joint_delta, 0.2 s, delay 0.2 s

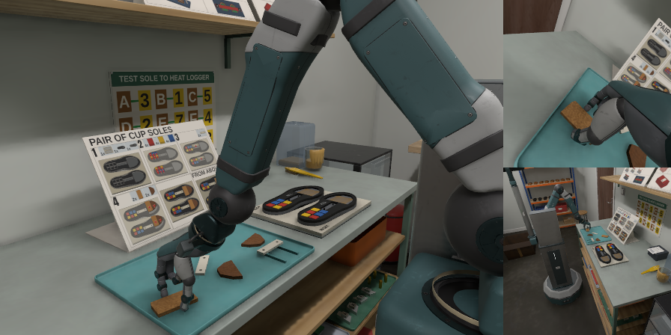R joints 83 29 131 -17 13, 140 -469 19, 13 -1 -99, -5 -100 0, 28, tips 15 16 124, 15 74 126, 6 44 74. Torso joints 630. Base. Camera 524 20 422, -76 -60 -25, -62 78 0

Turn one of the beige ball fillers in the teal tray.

R500502500496500483t500503500i500496500m500500500 B500500500
